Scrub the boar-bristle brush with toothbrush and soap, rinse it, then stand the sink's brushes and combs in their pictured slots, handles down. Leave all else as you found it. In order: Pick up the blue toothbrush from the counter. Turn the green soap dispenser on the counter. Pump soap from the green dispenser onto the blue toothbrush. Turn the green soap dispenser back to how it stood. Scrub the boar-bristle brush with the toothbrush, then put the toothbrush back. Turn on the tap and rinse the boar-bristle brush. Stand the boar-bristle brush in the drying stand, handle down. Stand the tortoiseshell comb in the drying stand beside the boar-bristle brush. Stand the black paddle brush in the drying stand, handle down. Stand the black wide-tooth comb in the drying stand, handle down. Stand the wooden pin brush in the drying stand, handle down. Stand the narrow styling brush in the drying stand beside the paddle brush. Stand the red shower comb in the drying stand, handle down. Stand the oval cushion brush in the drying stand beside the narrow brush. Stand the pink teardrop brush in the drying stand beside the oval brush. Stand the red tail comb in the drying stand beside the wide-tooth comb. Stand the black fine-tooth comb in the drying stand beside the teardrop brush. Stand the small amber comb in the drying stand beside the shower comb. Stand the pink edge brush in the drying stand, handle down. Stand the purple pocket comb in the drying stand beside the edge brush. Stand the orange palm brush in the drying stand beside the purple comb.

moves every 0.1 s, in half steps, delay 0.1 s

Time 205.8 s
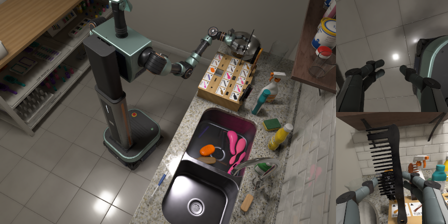C556 R646754551589500455455504411050t500462645i512528647m488530647e544788524 L397948593495599514573513433032t500525645i512476647m488477646e393814562

R501508496500508500500
R500508498
R498508498
R498510498
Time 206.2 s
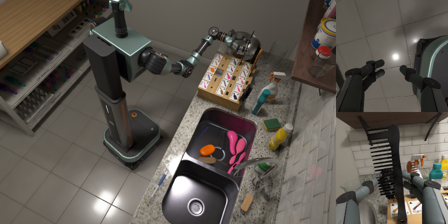C556 R646756551587500452452504413050t500462645i512528647m488530647e545787526 L397948593495599514573513433032t500525645i512476647m488477646e393814562

R500510498
R500510498
hold
hold
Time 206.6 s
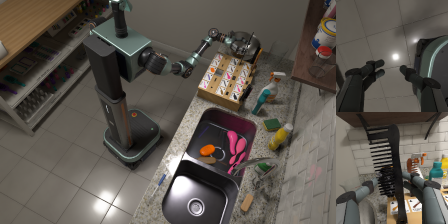C556 R646759551587500452452504413050t500462645i512528647m488530647e544788525 L397948593495599514573513433032t500525645i512476647m488477646e393814562

R498498498
hold
R498502498
R498512498
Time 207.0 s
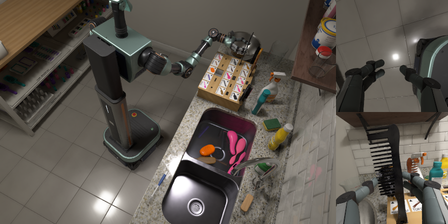C556 R646759551588500452452504413050t500462645i512528647m488530647e544788525 L397948593495599514573513433032t500525645i512476647m488477646e393814562

R500528498
R500544498
R500556498
R498556500498500500500
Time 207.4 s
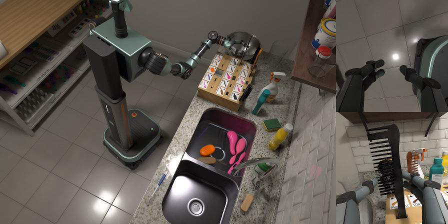C556 R646766551587500452452504413050t500462645i512528647m488530647e543790524 L397948593495599514573513433032t500525645i512476647m488477646e393814562

R501550504496500503500
R503536508492500503500
R504528509489500506500
R502520510489500506500
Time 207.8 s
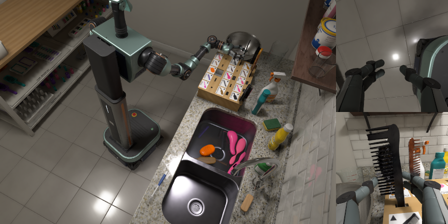C556 R647776552587500452452500413050t500462645i512528647m488530647e542791524 L397948593495599514573513433032t500525645i512476647m488477646e393814562

R501514508491500504500t500511498i500491498m500491498
Rt500504500i500497500m500497500
Rt500499500i500501500m500501500
R500500498t500498500i500502500m500502500
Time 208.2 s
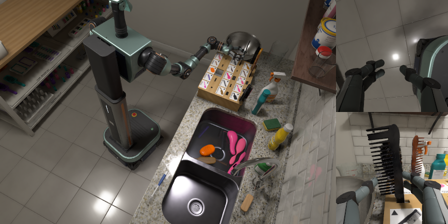C556 R647778554587499451452494413051t500461645i512529647m488531647e542790525 L397948593495599514573513433032t500525645i512476647m488477646e393814562

Rt500497500i500503500m500503500
Rt500496500i500504500m500504500
Rt500494500i500511500m500509500
Rt500498500
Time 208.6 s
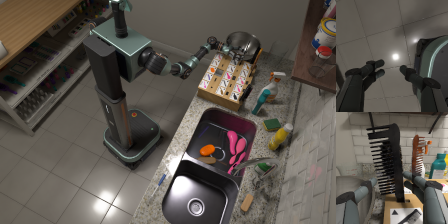C556 R647779554587500452452494413057t500458645i512532647m488534647e542790525 L397948593495599514573513433032t500525645i512476647m488477646e393814562

Rt500501500
Ri500503499
hold
hold
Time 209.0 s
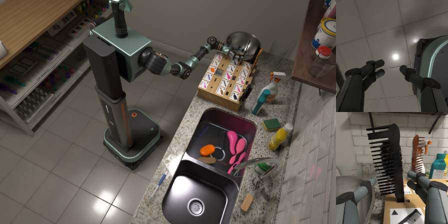C556 R647779554587500452452494413067t500457645i512541647m488541647e542790525 L397948593495599514573513433032t500525645i512476647m488477646e393814562

hold
hold
hold
hold
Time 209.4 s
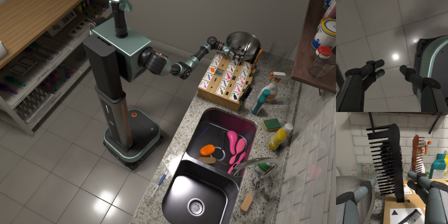C556 R647779554587500452452494413067t500457645i512541646m488541647e542790525 L397948593495599514573513433032t500525645i512476647m488477646e393814562

hold
hold
hold
hold
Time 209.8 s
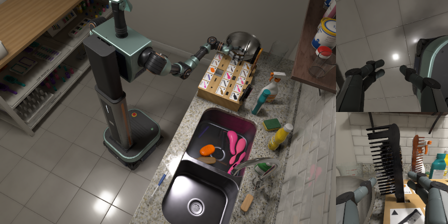C556 R647779554587500452452494413067t500457645i512542646m488541647e542790525 L397948593495599514573513433032t500525645i512476647m488477646e393814562

hold
hold
hold
hold
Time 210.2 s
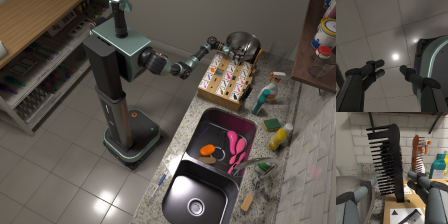C556 R647779554587500452452494413067t500457645i512542646m488541647e542790525 L397948593495599514573513433032t500525645i512476647m488477646e393814562

hold
hold
R487496504
R472496513
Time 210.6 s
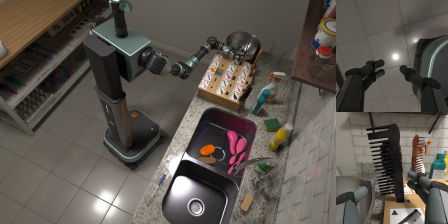C556 R647779554587500452452494413067t500457645i512542646m488541647e542790525 L397948593495599514573513433032t500525645i512476647m488477646e393814562

R455494522
R448492526502500502500t500503500i500497500m500497499
R459490522512498512500t500504500
R476488513523496524500t500503500m500498500
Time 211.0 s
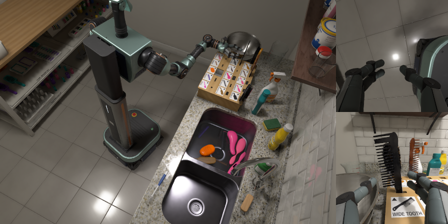C556 R639778559588501452452494412064t500458645i512540646m488540646e537792527 L397948593495599514573513433032t500525645i512476647m488477646e393814562

R494486501535494538500t500505500i500496500m500497500
R503486495543490545500t500500501i500499500m500500501
R509484492543488547500t500499500
R507486493543484547500i500501500m500501500
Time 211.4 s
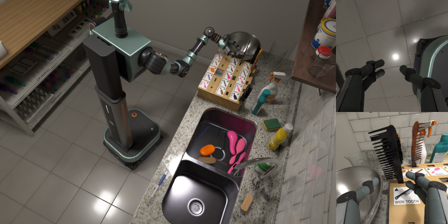C556 R637777560586530459456503410058t500462646i512538646m488538647e539790528 L397948593495599514573513433032t500525645i512476647m488477646e393814562

R505486493541482545500
R503486491539480546500
R500486490537480544500
R498484488536478542500
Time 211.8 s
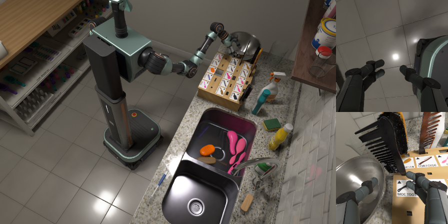C556 R638775559572568486465519408061t500460645i512538646m488539647e551784522 L397948593495599514573513433032t500525645i512476647m488477646e393814562

R496484489534478541500
R492486487534478541500
R489486486534478541500
R487486482531480539500
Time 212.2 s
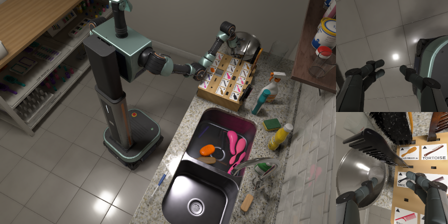C556 R637772557550585514471532410061t500460645i512538646m488539647e563776510 L397948593495599514573513433032t500525645i512476647m488477646e393814562

R485486482529482535500
R485488484521486527500
R488492492513492516500
hold
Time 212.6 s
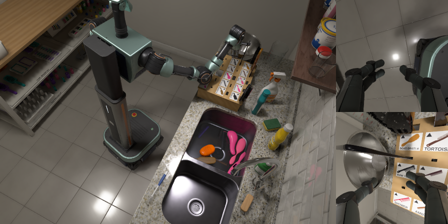C556 R634771554530590533473541413061t500460645i512538646m488539647e570770497 L397948593495599514573513433032t500525645i512476647m488477646e393814562

hold
hold
hold
hold
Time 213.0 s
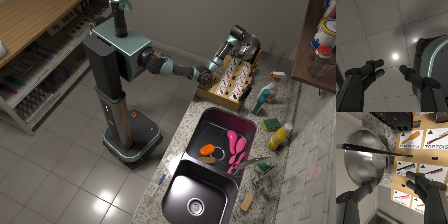C556 R634770554527590536473542414061t500460645i512538646m488539647e571769496 L397948593495599514573513433032t500525645i512476647m488477646e393814562

B498499500
B492496500
B483490500
B473484501
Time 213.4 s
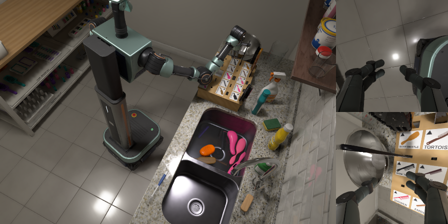C556 R634771554527590535473542413061t500460645i512538646m488539647e570769495 L397948592495599514573513433032t500525645i512476647m488477646e393814561

B464479501
B456475501
B450472501
B445469502
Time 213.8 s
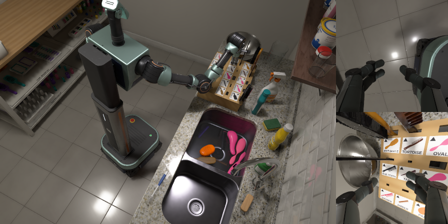C556 R630770535527590535473542413061t500460645i512538646m488539647e567769479 L393948573495599514573513433032t500525645i512476647m488477646e390814545

B442467502
B438465501
B438465501
B438465501
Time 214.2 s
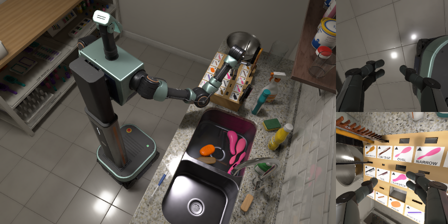C556 R625770512527590536474542413061t500460645i512538646m488539647e562769453 L388948549495599514574513434032t500525645i512476647m488477646e384814518

B441466502
B444468501
B448470501
B455474501
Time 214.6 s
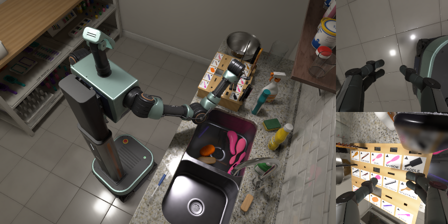C556 R619770482527590536474542413061t500460645i512538646m488539647e557769426 L382948518495599514574514434032t500525645i512476647m488477646e379814490

B463478501
B470483501
B479488501
B489494500
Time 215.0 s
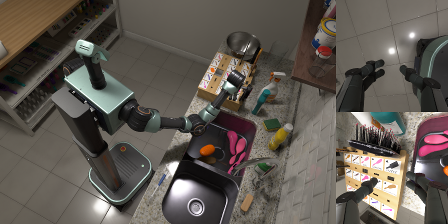C556 R616770465526589536474543413061t500460645i512538646m488539647e553769408 L378948501495599515574514434032t500525645i512476647m488477646e376814471

hold
hold
hold
hold
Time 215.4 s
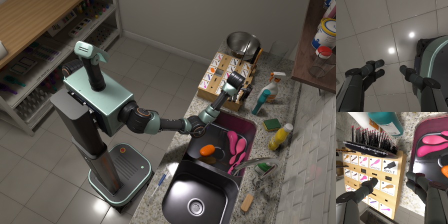C556 R615771464526590536474542413061t500460645i512538646m488539647e553769405 L378948499495599514574513434032t500525645i512476647m488477646e375814468

hold
hold
hold
hold
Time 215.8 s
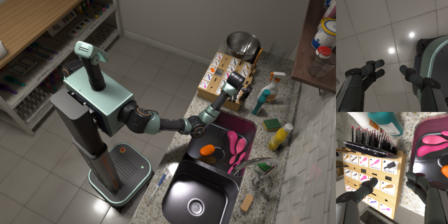C556 R615770464527589536474542413061t500460645i512538646m488539647e553769404 L378948499495599514574514434032t500525645i512476647m488477646e375814468

R497520484497496505500
R497546464492492510500
R499576441487490517500
R498592431486488521500
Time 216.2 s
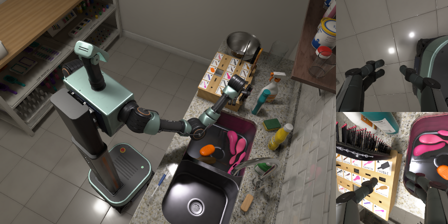C556 R615777459521592533476538411061t500460645i512538646m488539647e553770401 L378948499495599514574513434032t500525645i512476647m488477646e375814468

R494602424484488523500
R490600423484488523500
R484596422484488523500
R477594419486488523500
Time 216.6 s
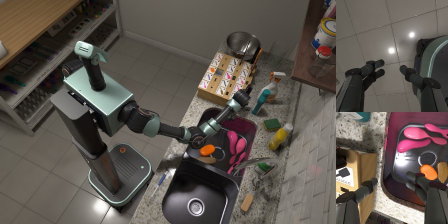C556 R613798444503597524478524405061t500460645i512538646m488539647e552774390 L378948499495599514574513434032t500525645i512476647m488477646e375814468

R475590417486490523500
R472588416488490523500
R468590414488490525500
R466586413490492522500
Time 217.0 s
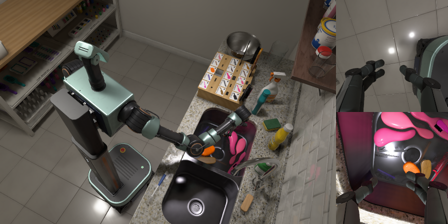C556 R607817426485598515483512402061t500460645i512538646m488539647e549776380 L378948499495599514574513434032t500525645i512476647m488477646e375814468

R464584413492494522500
R461584409493494520500
R460582412493496520500
R457580410495496517500
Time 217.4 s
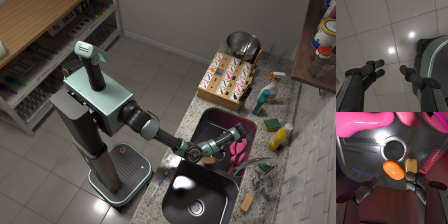C556 R599836408469595508486504401061t500460645i512538646m488539647e546779372 L378948499495599514574513434032t500525645i512476647m488477646e375814468

R464564427497498515500
R471548442498498511500
R482524471
hold
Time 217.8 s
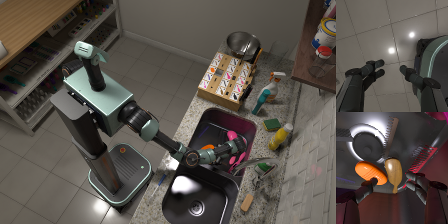C556 R593848394460591506487501401061t500460645i512538646m488539647e542780366 L378948499495599514574514434032t500525645i512476647m488477646e375814468

hold
hold
hold
hold
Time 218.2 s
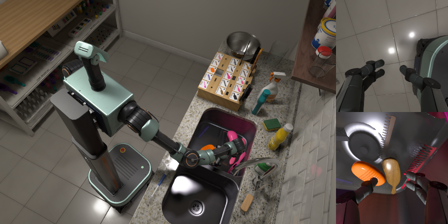C556 R592849394460591506487501401061t500460645i512538646m488539647e542780365 L378948499495599514574513434032t500525645i512476647m488477646e375814468

hold
hold
R498498502
hold
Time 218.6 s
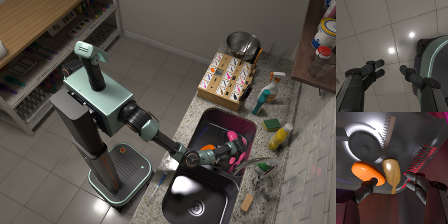C556 R592849394460591506487501401061t500460645i512538646m488539647e542780365 L378948499495599514574514434032t500525645i512476647m488477646e375814468

hold
hold
R500514498498500500500
R499534496496498501500
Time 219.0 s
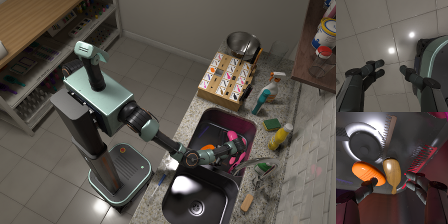C556 R592849394460591506487501401061t500460645i512538646m488539647e542780365 L378948499495599514574514434032t500525645i512476647m488477646e375814468

R499550496494498501500
R500550498494498499500
R498538498
R496522499
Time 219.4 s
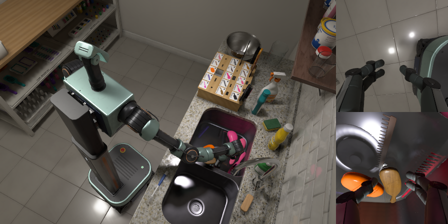C556 R593859394459591502489497401061t500460645i512538646m488539647e542784372 L378948499495599514574514434032t500525645i512476647m488477646e375814468

R498508498
hold
hold
Rt500504500i500496500m500496500
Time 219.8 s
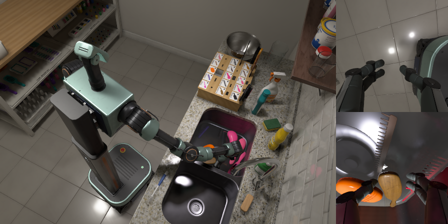C556 R593861393459591502489497401061t500460645i512538646m488539647e542784375 L378948499495599514574514434032t500525645i512476647m488477646e375814468

Rt500505500i500495500m500495500
Rt500505500m500495500
Rt500505500i500495500m500495500
Rt500505500i500495500m500495500
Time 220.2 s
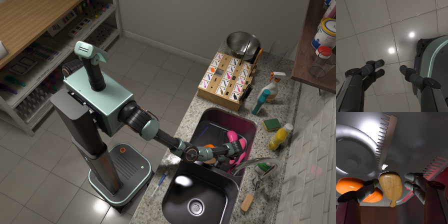C556 R593861393459591502489497401052t500465646i512534646m488534647e542785375 L378948499495599514574514434032t500525645i512476647m488477646e375814468

Rt500505500i500495500m500495500
Rt500505500i500495500m500495500
Rt500500499i500495500m500499500
Rt500499500i500495500
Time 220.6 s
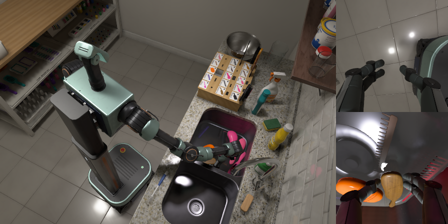C556 R593861393459591502489497401044t500469646i512529646m488531647e542785375 L378948499495599514574514434032t500525645i512476647m488477646e375814468

Ri500495500
Rt500509499i500495499m500494499
Rt500518496i500490497m500487497
Rt500524492i500485495m500481495
